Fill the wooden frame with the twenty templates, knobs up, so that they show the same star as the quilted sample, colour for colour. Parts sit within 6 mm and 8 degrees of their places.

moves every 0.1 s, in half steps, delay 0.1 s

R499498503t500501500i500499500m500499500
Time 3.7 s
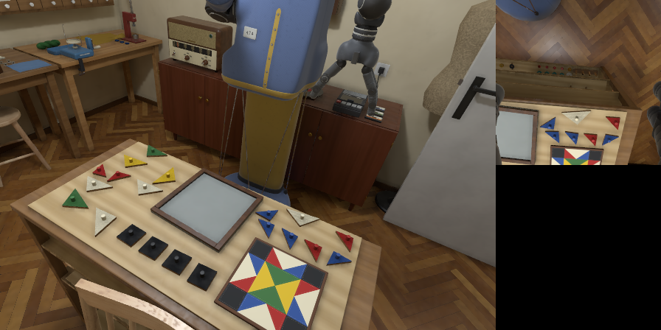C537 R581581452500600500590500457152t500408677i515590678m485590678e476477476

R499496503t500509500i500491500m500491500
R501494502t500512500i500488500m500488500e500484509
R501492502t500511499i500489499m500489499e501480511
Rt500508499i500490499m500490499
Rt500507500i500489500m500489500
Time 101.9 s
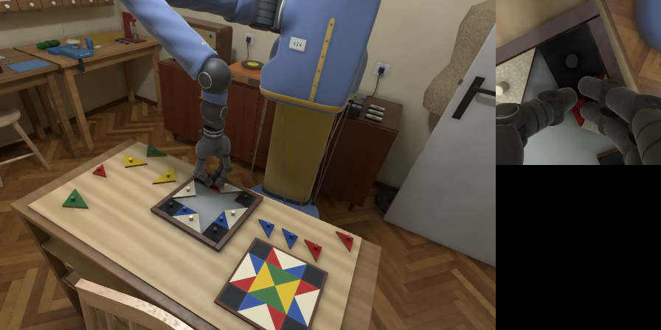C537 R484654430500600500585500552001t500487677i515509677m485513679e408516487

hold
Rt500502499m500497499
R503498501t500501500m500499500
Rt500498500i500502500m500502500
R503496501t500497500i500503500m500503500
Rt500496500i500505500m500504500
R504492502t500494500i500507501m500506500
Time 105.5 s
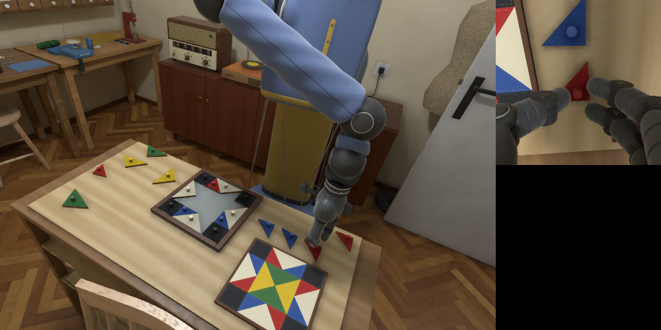C537 R563649373500600500558500581015t500480676i515518678m485518678e485517435

hold
hold
R501498502
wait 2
R503512501
R503524501
R501526502
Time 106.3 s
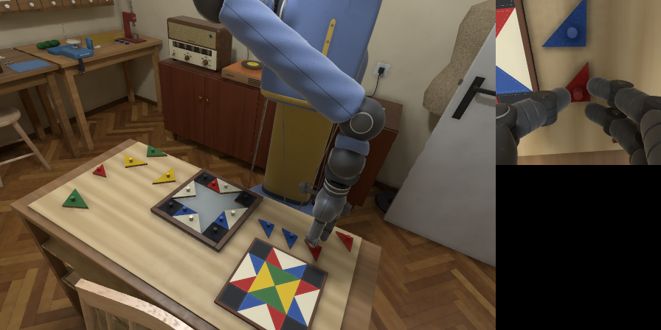C537 R563650373500600500558500581015t500480676i515518678m485518678e485518435

R501518502t500504500i500497500m500496500
R501514502i500496500m500495500
R503508501t500504500i500496500m500495500
R503504501t500504500i500496500m500495500
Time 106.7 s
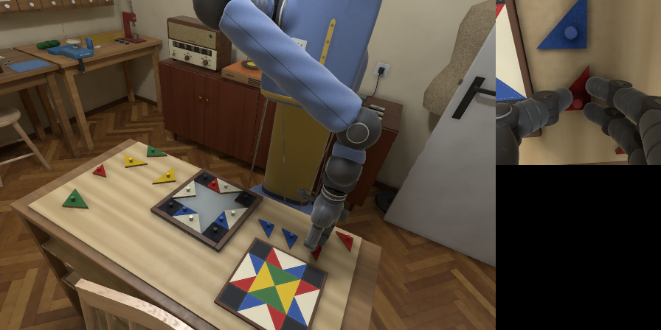C537 R563655373500600500558500581010t500483676i515516678m485516678e486521434

Rt500504500i500496500m500495500
Rt500499500i500496500m500499500
Ri500496501
Ri500496500m500500499
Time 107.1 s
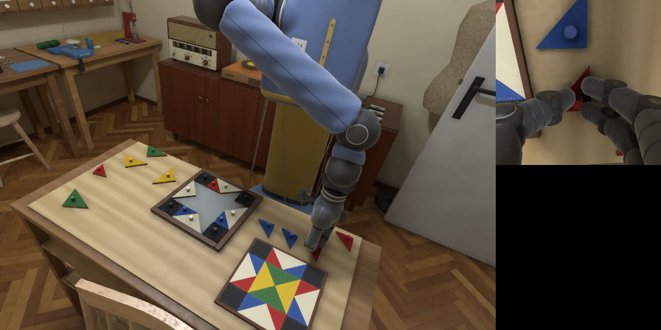C537 R563656373500600500558500581004t500485677i515512678m485513679e486522434

Rt500502500i500500499m500498500
R500496500t500504499i500501499m500497499
R501486502t500503499i500501499
R501472502m500496499
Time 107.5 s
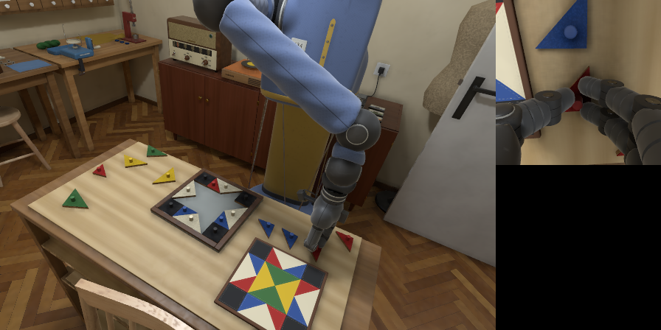C537 R563656373500600500558500581004t500485677i515510677m485513679e486522434

R495460503
R482454505
R462458510
R440464516e452470520
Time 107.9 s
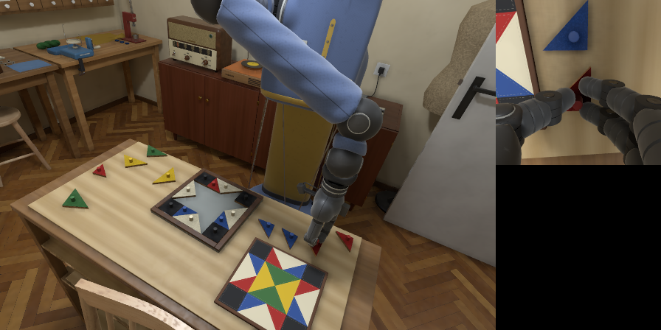C537 R561649373500600500558500581003t500485676i515510677m485512679e483517436

R417476520e433472529
R401482524
R390490525
R387496527
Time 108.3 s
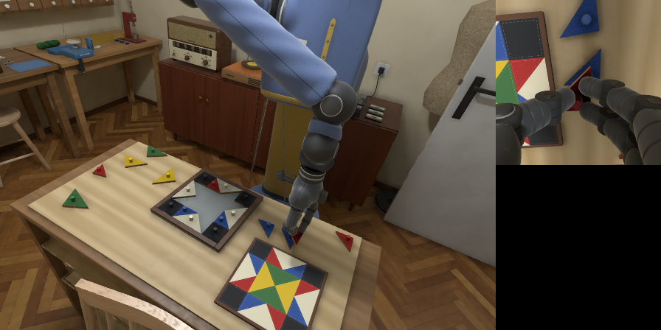C537 R544643376500600500558500581003t500485676i515510677m485512679e469511442

R386500526
R388498525e424490545
R389496526501502502500
R389496526
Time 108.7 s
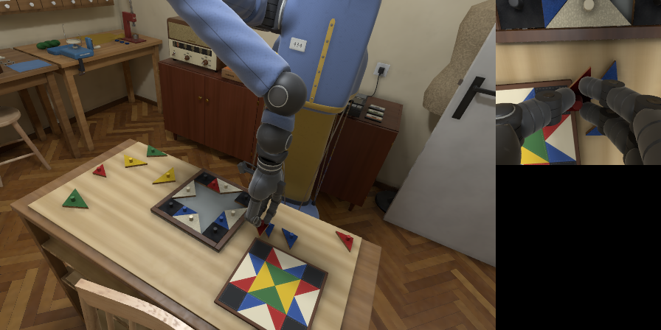C537 R519643381501600500558500581003t500485676i515510677m485512679e450509452

R389500526
R392500524e435496551
R406504521e447496544
R425508517
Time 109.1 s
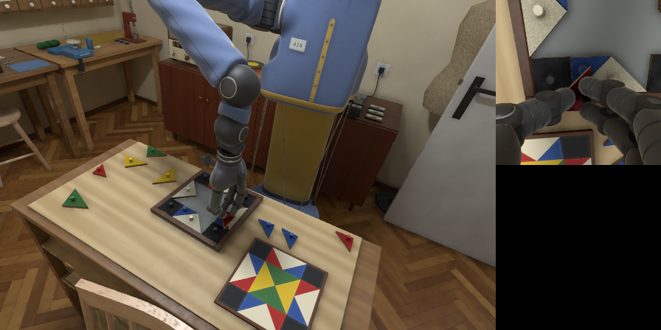C537 R495644386500600500559500581003t500485676i515510677m485512679e434507463

R450518513
R470522508
R487524505
R497522502
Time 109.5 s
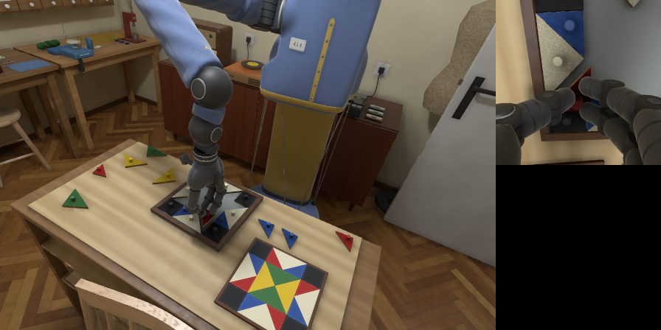C537 R483647389500600500559500581003t500485676i515510677m485512679e428509468

R503514501
hold
hold
hold
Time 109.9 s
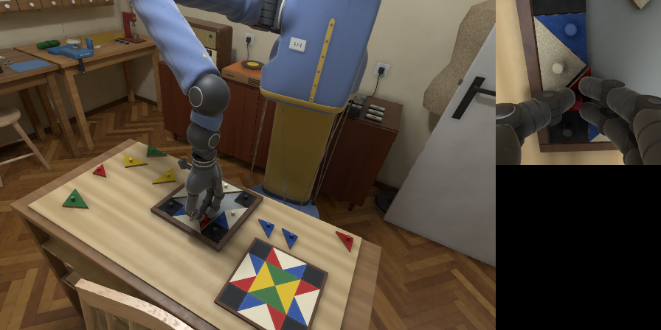C537 R482651389500600500559500581003t500485676i515510677m485512679e427511468

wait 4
R503498501
R503500498500498500500
R502506499
R503508501
R503508501
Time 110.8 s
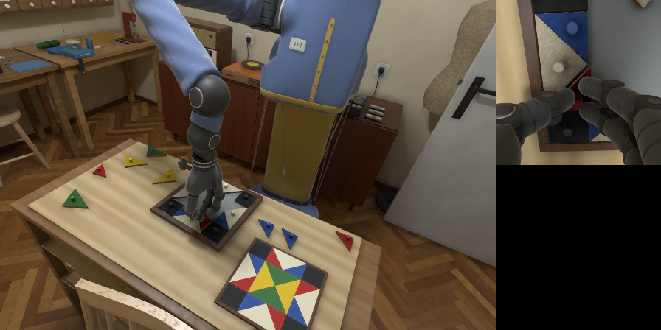C537 R482651389500600500558500581003t500485676i515510677m485512679e428512467

R502504499
R501504497
R502502496
R503502498
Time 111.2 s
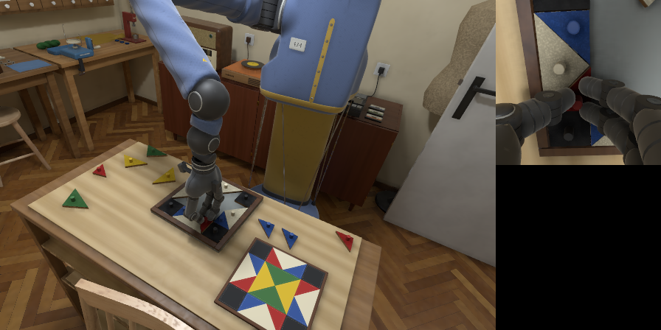C537 R482653388500600500558500581003t500485676i515510677m485512679e428513467

R503502501
hold
hold
R503498501t500501500m500497499
